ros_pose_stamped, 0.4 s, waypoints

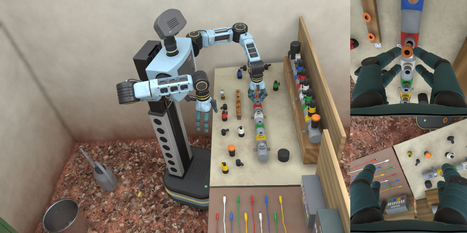R 352 -320 388, 0 0 -100, 0 100 0, 112, tips 19 -66 131, 19 66 131, -19 66 131, -19 -66 131. L 458 143 140, -1 1 -100, 93 36 -1, 18, tips 19 15 132, 19 -20 132, -19 -22 131, -19 22 131. Base. Camera 828 -1235 1380, -43 61 -67, 89 41 -20
right_pose: {position: {x: 0.3519, y: -0.3198, z: 0.3884}, orientation: {x: 0.000, y: -1.000, z: -0.001, w: 0.001}}
right_gripper: {position: 0.1117}
right_thumb: {thumb_x: 0.0186, thumb_y: -0.0659, thumb_z: 0.1312}
right_index: {index_x: 0.0186, index_y: 0.0657, index_z: 0.1312}
right_middle: {middle_x: -0.0186, middle_y: 0.0657, middle_z: 0.1312}
right_ring: {ring_x: -0.0186, ring_y: -0.0657, ring_z: 0.1312}
left_pose: {position: {x: 0.4582, y: 0.1429, z: 0.1399}, orientation: {x: -0.566, y: -0.824, z: 0.001, w: 0.006}}
left_gripper: {position: 0.0180}
left_thumb: {thumb_x: 0.0185, thumb_y: 0.0146, thumb_z: 0.1323}
left_index: {index_x: 0.0186, index_y: -0.0196, index_z: 0.1321}
left_middle: {middle_x: -0.0186, middle_y: -0.0218, middle_z: 0.1312}
left_ring: {ring_x: -0.0186, ring_y: 0.0216, ring_z: 0.1313}
base: {forward: 0.0000, left: 0.0000, turn_left: 0.000}

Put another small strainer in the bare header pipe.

right_pose: {position: {x: 0.3511, y: -0.3191, z: 0.3888}, orientation: {x: 0.000, y: -1.000, z: 0.000, w: 0.001}}
left_pose: {position: {x: 0.4598, y: 0.1425, z: 0.1391}, orientation: {x: -0.566, y: -0.825, z: 0.000, w: 0.002}}
left_gripper: {position: 0.0030}
left_thumb: {thumb_x: 0.0185, thumb_y: 0.0116, thumb_z: 0.1318}
left_index: {index_x: 0.0186, index_y: -0.0162, index_z: 0.1313}
left_middle: {middle_x: -0.0186, middle_y: -0.0219, middle_z: 0.1313}
left_ring: {ring_x: -0.0186, ring_y: 0.0217, ring_z: 0.1313}
